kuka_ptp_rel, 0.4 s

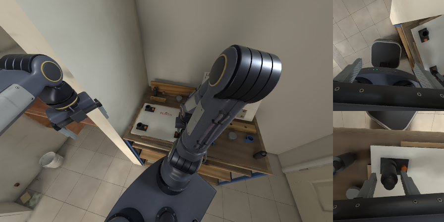R joints 69 -6 18 144 -23 28 21, 171 -365 98, -1 1 -100, 80 60 0, 50. L joints -44 25 0 80 -14 90 47, 377 -16 366, 0 0 -100, 0 -100 0, 110. Torso joints 580. Base. Head -46 52. Camera 24 -57 726, 42 -44 -79, -73 -69 0

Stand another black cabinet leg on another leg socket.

R: PTP_REL {A1 -6.37, A2 -12.57, A3 -10.36, A4 -1.25, A5 8.87, A6 10.73, A7 -25.36}
L: PTP_REL {A1 -0.02, A2 0.05, A3 0.01, A4 -0.06, A5 0.00, A6 0.03, A7 0.02}
